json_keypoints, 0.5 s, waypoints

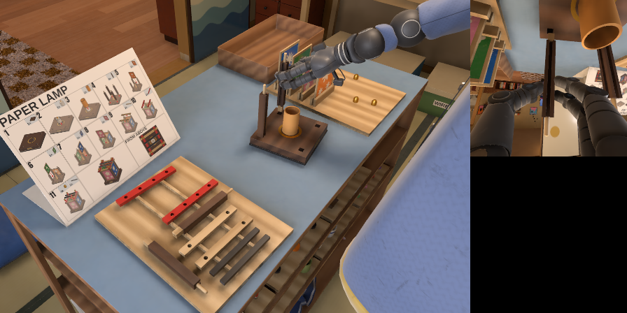R 779 -324 174, 72 38 -57, -46 89 1, 13, tips 0 -18 176, 15 18 177, -15 17 178. Base. Camera 29 404 797, 60 -43 -68, -58 -81 0
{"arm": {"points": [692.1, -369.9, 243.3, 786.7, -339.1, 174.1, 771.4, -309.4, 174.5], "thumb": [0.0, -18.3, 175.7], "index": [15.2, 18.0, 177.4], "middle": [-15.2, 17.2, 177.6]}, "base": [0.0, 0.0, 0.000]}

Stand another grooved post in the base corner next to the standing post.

{"arm": {"points": [691.3, -369.6, 231.4, 784.7, -334.6, 163.9, 775.9, -316.6, 164.0], "thumb": [0.0, 10.2, 161.3], "index": [15.2, -4.1, 167.8], "middle": [-15.2, -6.8, 167.3]}, "base": [-0.1, 0.5, -0.001]}
